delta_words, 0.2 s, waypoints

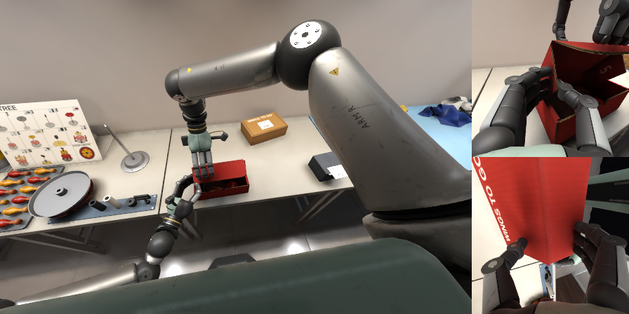R -114 486 335, 6 94 -33, 18 -34 -92, 77, tips 0 -48 145, 23 46 147, 0 47 147, -23 47 147. L -168 553 313, 29 -4 96, 96 1 -28, 1, tips 0 12 145, 23 -6 146, 0 -7 147, -23 -8 147. Base. Head -9 52. Camera 666, 0 79 62, 100 0 0

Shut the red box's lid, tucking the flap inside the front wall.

R right 2 down 2 near 1 tipaway 0 close 5t500504500i500497500m500497500r500497500 L left 6 up 17 near 39 tipaway 0 open 4t500502499i500498500m500498500r500498500 B501500500 E501500
